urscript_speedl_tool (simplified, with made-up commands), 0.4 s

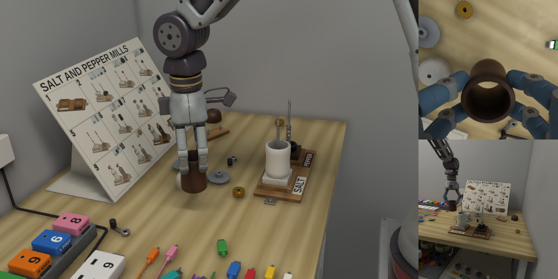R -56 406 743, 0 100 0, 11 0 -99, 36, tips 19 -26 146, 18 26 146, -18 26 146, -18 -26 146. Base. Camera 1376, -2 44 90, 100 6 0

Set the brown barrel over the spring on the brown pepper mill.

speedl(in_tool([0.181, -0.127, -0.171, 0.00, 0.00, 0.38]), a=5)
rq_move(213)
set_thumb([-0.001, 0.011, -0.005])
set_index([0.000, -0.017, -0.008])
set_middle([0.000, -0.015, -0.007])
set_ring([0.000, 0.015, -0.007])
set_base([0.000, 0.000, 0.000])
